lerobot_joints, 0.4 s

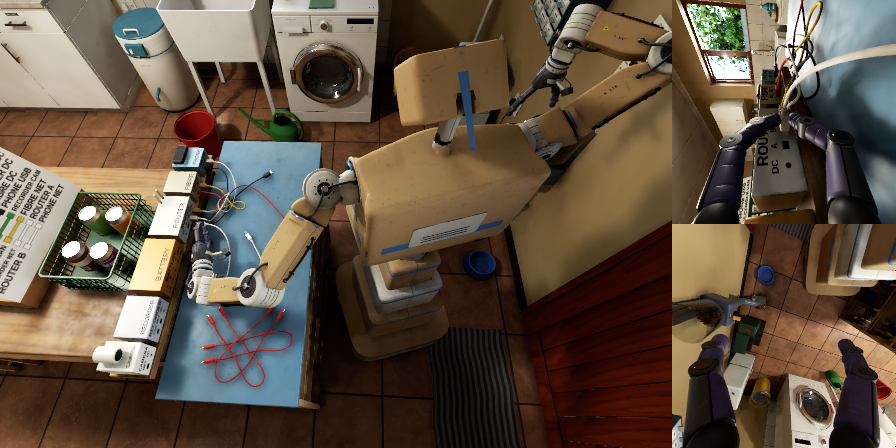R joints 10 131 7 129 -73 42 44, 226 -438 266, 0 0 -100, 0 100 0, 126, tips 0 -74 146, 0 74 147. L joints 127 139 -138 66 -14 58 48, 200 674 57, 99 -3 -13, -13 -7 -99, 7, tips 0 13 146, 0 -10 145. Torso joints 567. Base. Camera -453 344 1077, 47 -9 -88, -24 -97 -3
{"right_j1.pos": 10.4, "right_j2.pos": 131.2, "right_j3.pos": 6.7, "right_j4.pos": 129.3, "right_j5.pos": -73.3, "right_j6.pos": 41.8, "right_j7.pos": 44.5, "right_grip.pos": 100, "right_thumb_x.pos": 0.0, "right_thumb_y.pos": -74.4, "right_thumb_z.pos": 146.1, "right_index_x.pos": 0.0, "right_index_y.pos": 73.6, "right_index_z.pos": 146.7, "left_j1.pos": 126.7, "left_j2.pos": 139.5, "left_j3.pos": -137.6, "left_j4.pos": 66.0, "left_j5.pos": -14.4, "left_j6.pos": 58.2, "left_j7.pos": 47.6, "left_grip.pos": 5, "left_thumb_x.pos": 0.0, "left_thumb_y.pos": 13.0, "left_thumb_z.pos": 145.5, "left_index_x.pos": 0.0, "left_index_y.pos": -10.4, "left_index_z.pos": 145.1, "t1.pos": 567.4, "forward.pos": 0.0, "left.pos": 0.0, "turn_left.pos": 0.0}

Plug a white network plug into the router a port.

{"right_j1.pos": 10.4, "right_j2.pos": 131.2, "right_j3.pos": 6.7, "right_j4.pos": 129.3, "right_j5.pos": -73.3, "right_j6.pos": 41.8, "right_j7.pos": 44.5, "right_grip.pos": 100, "right_thumb_x.pos": 0.0, "right_thumb_y.pos": -74.4, "right_thumb_z.pos": 146.1, "right_index_x.pos": 0.0, "right_index_y.pos": 73.6, "right_index_z.pos": 146.8, "left_j1.pos": 127.0, "left_j2.pos": 141.4, "left_j3.pos": -136.2, "left_j4.pos": 67.3, "left_j5.pos": -14.2, "left_j6.pos": 55.8, "left_j7.pos": 48.2, "left_grip.pos": 0, "left_thumb_x.pos": 0.0, "left_thumb_y.pos": 3.0, "left_thumb_z.pos": 141.7, "left_index_x.pos": 0.0, "left_index_y.pos": 3.8, "left_index_z.pos": 138.8, "t1.pos": 567.4, "forward.pos": -0.1, "left.pos": 0.0, "turn_left.pos": 0.0}
